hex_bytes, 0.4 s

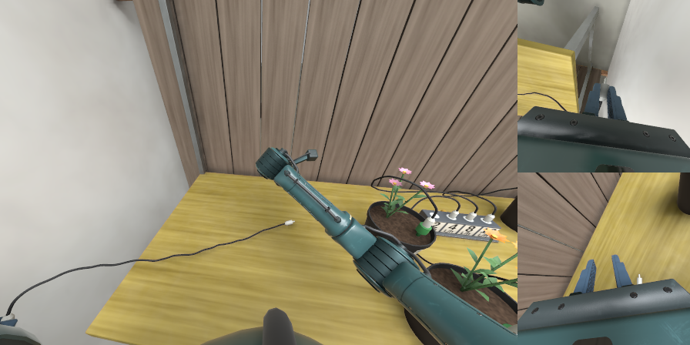R 131 352 467, 48 65 59, 50 35 -79, 30. L -507 439 104, 6 91 42, -99 -1 15, 14. Base. Camera 546, 0 57 82, 100 0 0

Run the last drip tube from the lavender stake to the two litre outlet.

40FA3B91D70A7E471FB9A800800800800800800FFF800800800
